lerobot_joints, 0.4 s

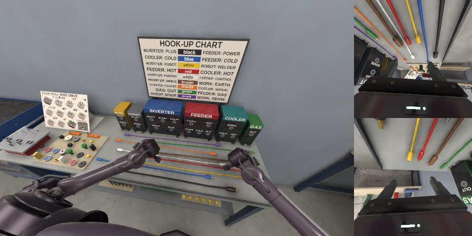R joints 29 35 -53 98 7 -103 100, 531 -263 1004, 31 -62 -73, 90 43 2, 91. L joints 5 51 -36 114 15 -105 103, 425 378 1003, 15 67 -73, -98 18 -4, 81. Torso joints 890. Base. Camera 135 27 1609, 71 24 -66, 32 -95 0
{"right_j1.pos": 28.7, "right_j2.pos": 34.9, "right_j3.pos": -53.5, "right_j4.pos": 97.8, "right_j5.pos": 7.0, "right_j6.pos": -103.0, "right_j7.pos": 100.5, "right_grip.pos": 83, "left_j1.pos": 4.9, "left_j2.pos": 50.9, "left_j3.pos": -36.1, "left_j4.pos": 113.7, "left_j5.pos": 15.0, "left_j6.pos": -104.8, "left_j7.pos": 103.0, "left_grip.pos": 74, "t1.pos": 889.7, "forward.pos": 0.0, "left.pos": 0.0, "turn_left.pos": 0.0}

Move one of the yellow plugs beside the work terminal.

{"right_j1.pos": 30.0, "right_j2.pos": 29.6, "right_j3.pos": -57.3, "right_j4.pos": 85.3, "right_j5.pos": 10.3, "right_j6.pos": -100.9, "right_j7.pos": 106.9, "right_grip.pos": 28, "left_j1.pos": 8.8, "left_j2.pos": 44.9, "left_j3.pos": -40.6, "left_j4.pos": 101.4, "left_j5.pos": 16.9, "left_j6.pos": -104.8, "left_j7.pos": 110.8, "left_grip.pos": 28, "t1.pos": 889.9, "forward.pos": 0.1, "left.pos": 0.0, "turn_left.pos": 0.0}
